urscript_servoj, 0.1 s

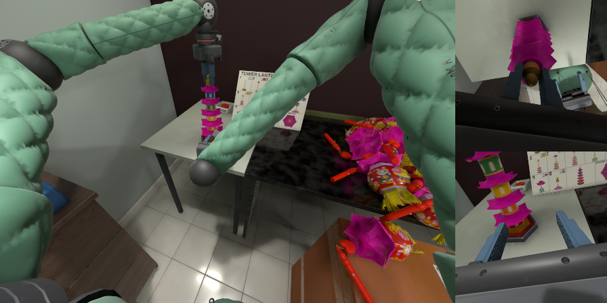R joints 120 0 -125 130 -149 103 140, 633 120 129, 99 -1 -14, -1 -100 0, 74. L joints 109 41 -88 94 105 -103 -160, 795 190 303, 0 0 -100, -59 -81 0, 25. Torso joints 467. Camera 147 16 476, 76 11 -64, 15 -99 0
servoj([2.1008, 0.0071, -2.1844, 2.2629, -2.5927, 1.8054, 2.4443]) # right
rq_move(84) # right
servoj([1.9036, 0.7091, -1.5409, 1.6489, 1.8350, -1.7905, -2.7954]) # left
rq_move(196) # left
set_torso([0.467])

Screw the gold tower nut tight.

servoj([1.9035, 0.7087, -1.5409, 1.6472, 1.8358, -1.7905, -2.7963]) # left
rq_move(169) # left
